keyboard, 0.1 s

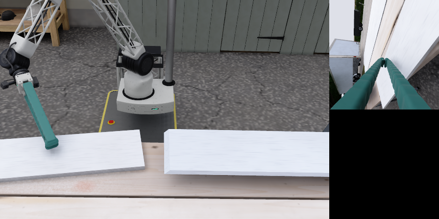R -406 828 962, 51 43 -75, -24 90 35, 0. Camera 1655, 2 57 82, 100 -3 0

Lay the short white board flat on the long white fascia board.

-
